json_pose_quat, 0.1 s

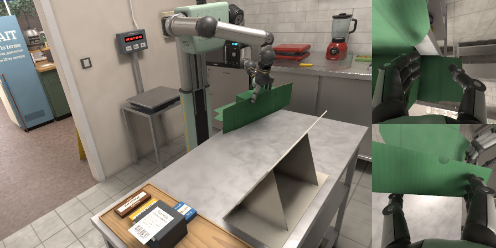R 502 19 1020, -32 18 -93, -22 94 26, 126, tips 0 -76 145, 23 74 146, 0 74 146, -23 74 146. L 397 207 926, 72 -9 -69, 12 99 0, 60, tips 0 40 145, 23 -38 146, 0 -38 147, -23 -37 147. Base. Camera 1394 -991 1516, -78 45 -44, 55 83 -11
{"right": {"position": [0.502, 0.019, 1.020], "rotation": [0.148, 0.130, -0.974, -0.113], "gripper": 0.126, "thumb": [0.000, -0.076, 0.145], "index": [0.023, 0.074, 0.146], "middle": [0.000, 0.074, 0.146], "ring": [-0.023, 0.074, 0.146]}, "left": {"position": [0.397, 0.207, 0.926], "rotation": [0.393, 0.056, 0.918, -0.024], "gripper": 0.060, "thumb": [0.000, 0.040, 0.145], "index": [0.023, -0.038, 0.146], "middle": [0.000, -0.038, 0.147], "ring": [-0.023, -0.037, 0.147]}, "base": [0.000, 0.000, 0.000]}

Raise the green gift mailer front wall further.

{"right": {"position": [0.499, 0.018, 1.012], "rotation": [0.154, 0.127, -0.976, -0.090], "index": [0.023, 0.073, 0.146], "middle": [0.000, 0.073, 0.147], "ring": [-0.023, 0.054, 0.152]}, "left": {"position": [0.409, 0.237, 0.924], "rotation": [0.386, 0.123, 0.912, -0.054]}}
